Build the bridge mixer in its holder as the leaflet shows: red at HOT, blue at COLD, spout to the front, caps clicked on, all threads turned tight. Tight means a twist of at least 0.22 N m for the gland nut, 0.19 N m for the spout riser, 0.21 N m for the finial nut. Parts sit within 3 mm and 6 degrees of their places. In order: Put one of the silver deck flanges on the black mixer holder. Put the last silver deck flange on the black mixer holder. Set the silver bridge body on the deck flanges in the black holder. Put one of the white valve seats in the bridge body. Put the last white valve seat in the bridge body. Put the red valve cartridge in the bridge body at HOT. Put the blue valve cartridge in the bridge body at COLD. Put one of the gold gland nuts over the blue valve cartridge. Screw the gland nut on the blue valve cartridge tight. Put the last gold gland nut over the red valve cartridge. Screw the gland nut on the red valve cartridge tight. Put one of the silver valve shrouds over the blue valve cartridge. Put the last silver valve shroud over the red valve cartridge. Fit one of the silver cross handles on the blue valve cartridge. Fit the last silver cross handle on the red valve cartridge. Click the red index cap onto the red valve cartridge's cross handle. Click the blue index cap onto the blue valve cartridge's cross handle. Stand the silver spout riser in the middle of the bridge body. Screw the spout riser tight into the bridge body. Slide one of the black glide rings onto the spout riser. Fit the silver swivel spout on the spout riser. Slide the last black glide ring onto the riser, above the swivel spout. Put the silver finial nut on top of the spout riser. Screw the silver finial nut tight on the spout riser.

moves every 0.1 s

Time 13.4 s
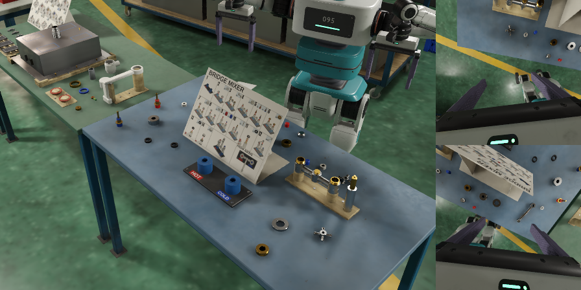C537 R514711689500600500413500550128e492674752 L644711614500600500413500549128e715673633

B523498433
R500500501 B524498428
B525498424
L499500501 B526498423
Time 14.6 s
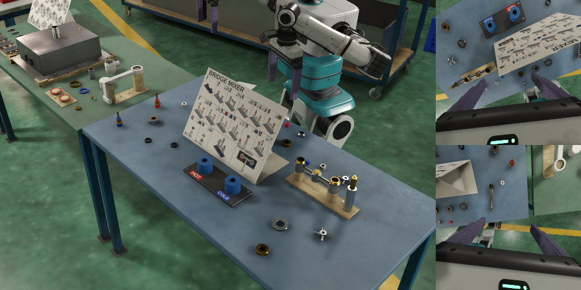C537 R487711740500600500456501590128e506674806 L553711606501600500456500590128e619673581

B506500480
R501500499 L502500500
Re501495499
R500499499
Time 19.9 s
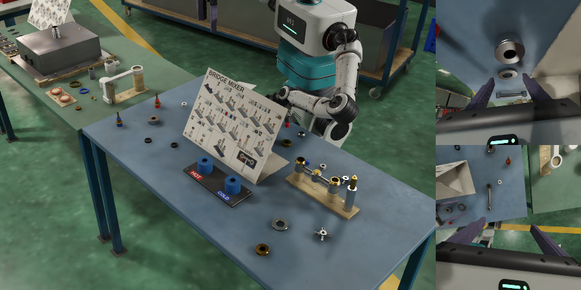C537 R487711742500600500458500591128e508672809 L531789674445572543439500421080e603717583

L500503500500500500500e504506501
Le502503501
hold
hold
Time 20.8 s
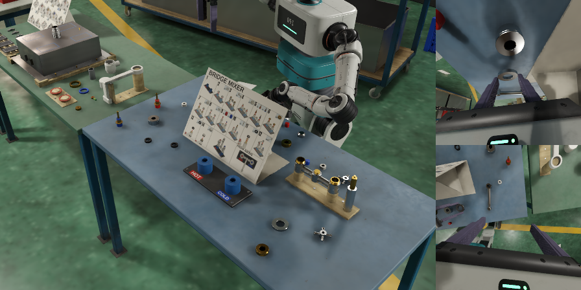C537 R487711742500600500458500591128e508672809 L531783675447574541439500421055e602716583

L496451513497502496500e469471501
L495446513496502495500e463462503
L495443512496502495500e464458507
L494441511496502495500e469455508
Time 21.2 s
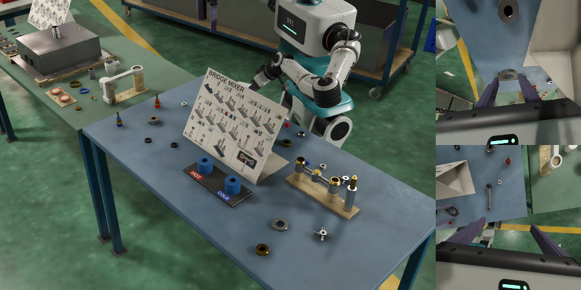C537 R487711742500600500458500591128e508673808 L529759680453580539436500423055e588701584

Re500499500 L493441509496501495500e474453511
L490441504497501496500e484454510
L489441499498501497500
L487442490499500499500
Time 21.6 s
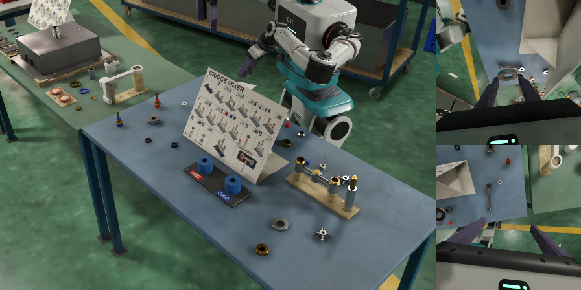C537 R487711742500600500458500591128e508672809 L524732681458584535435500424055e580682588

L484446480500499501500
L480454469502498503500
L478463459504497504500
L477475451505497506500
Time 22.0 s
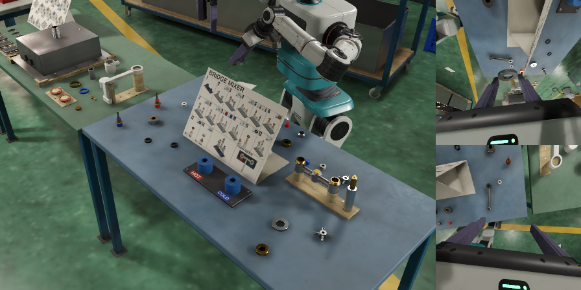C537 R487711742500600500458500591128e508672809 L515713666454580537437500422055e589677584

L476487446505497507500
L475500445504497507500
L476512447504497505500
L477524451502498504500
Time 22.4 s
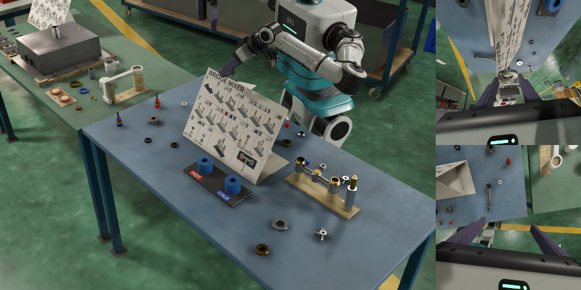C537 R487711742500600500458500591128e508672809 L505715642446573541440501420055e603686579

L478534456e511516497
L480541461e504514499
L482545464e500514500
L484548465499500499500e497518501
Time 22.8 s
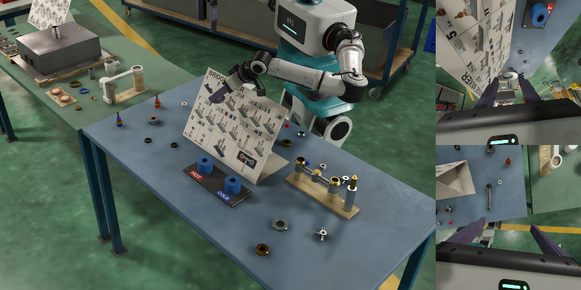C537 R487711742500600500458500591128e508672809 L496734625445573541440500420055e605693578

L485548465e493518502
L486546464
L486544462500501500500
L486542459
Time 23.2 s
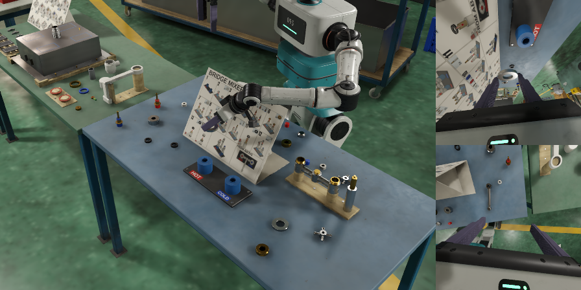C537 R487711742500600500458500591128e508672809 L490754609446573542439501421055e602702579

L487540460500500501500
L490535466500500502500
L492528473
L495522483500500501500
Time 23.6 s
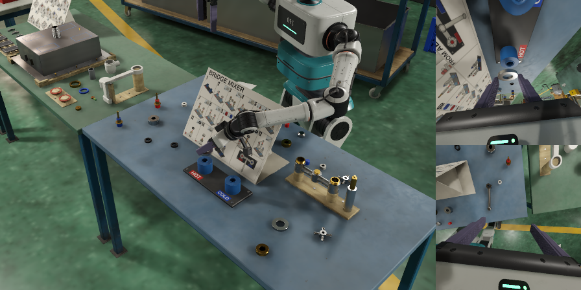C537 R487711742500600500458500591128e508672809 L485769595445572543439500421055e595709582

L497517492
L499511497
L500505499
L500502500
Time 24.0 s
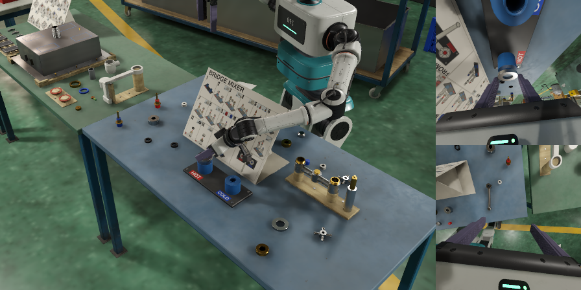C537 R487711742500600500458500591128e508672809 L485773593445572543439500421055e594712584

hold
hold
L500500500
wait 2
L500501500
L499502500
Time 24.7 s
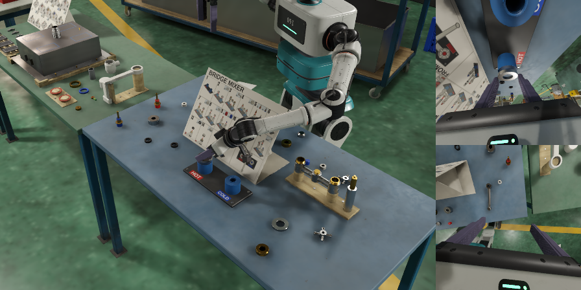C537 R487711742500600500458500591128e508672809 L485774593445572543439500421055e594712584

L499506499
L500510499
L501508500
hold
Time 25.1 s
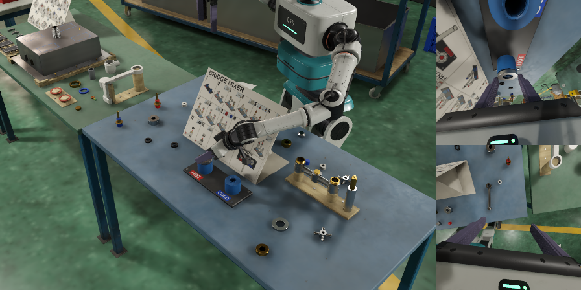C537 R487711742500600500458500591128e508672809 L485776593445571543439500421055e593714584

hold
L500503500499500499514
L501500500
L504495498499501499500
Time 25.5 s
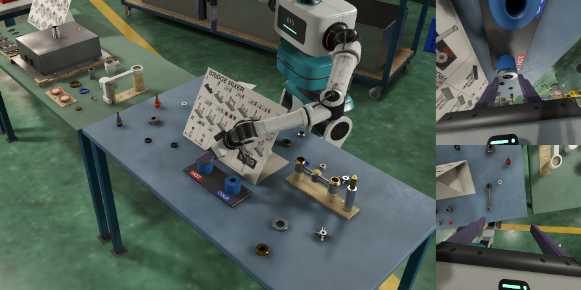C537 R487711742500600500458500591128e508672809 L485776593445572542439500421055e593713584

L508489496499502499500
L516488492497507496500
L523492488494513492500
L532496483491518491500
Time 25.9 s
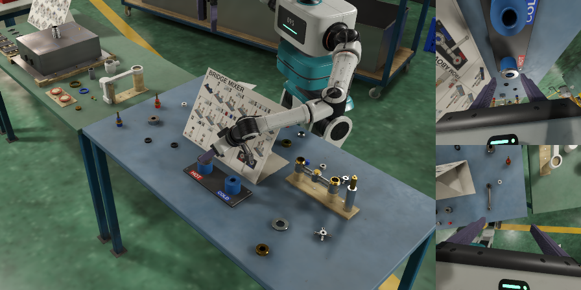C537 R487711742500600500458500591128e508672809 L491771590454577544431500428069e593709583

L540497477489520491504
L546497470488520491500
L549499464488520491500
L550501459487520492500
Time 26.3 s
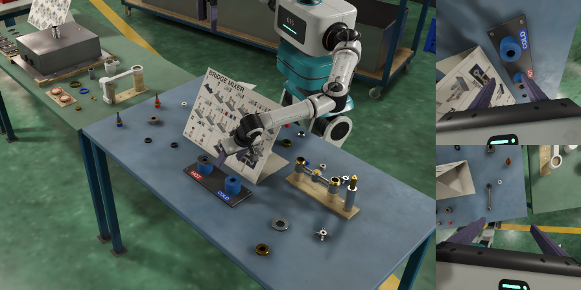C537 R487711742500600500458500591128e508672809 L511770577478589540412499452073e593704582

L549503455486520493504
L548504451486520495500
L545504449486520496500e512489496
L541506448485520496500
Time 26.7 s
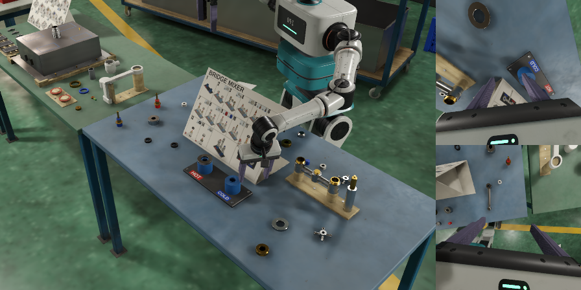C537 R487711742500600500458500591128e508672809 L531772556494597524402499481077e598700580

L536507448485519497503
L531508451485519499500
L525508454485520501500
L520510460486519501500
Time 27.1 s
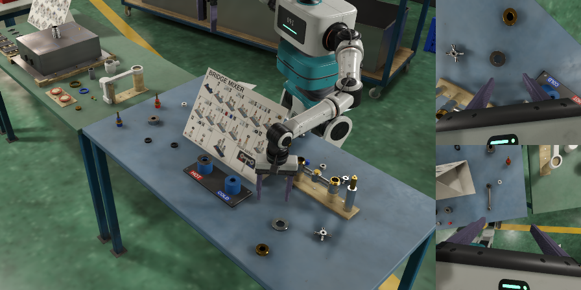C537 R487711742500600500458500591128e508672809 L545775534499600503401499511080e604698578

L515511466487517502500
L509511476491513502500
L506511485495507501500
L502509493497502501500
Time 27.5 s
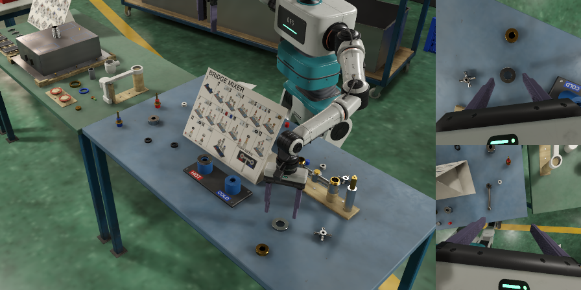C537 R487711742500600500458500591128e508672809 L550780523496599489405500531080e609700578

L500506497
L500503500
hold
L500501500
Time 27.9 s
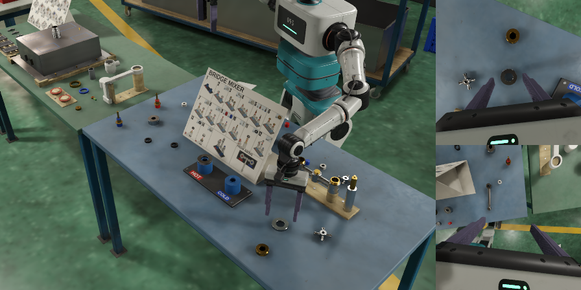C537 R487711742500600500458500591128e508672809 L550782522496599488405500531080e610701578

hold
hold
hold
L500504500
L500510500
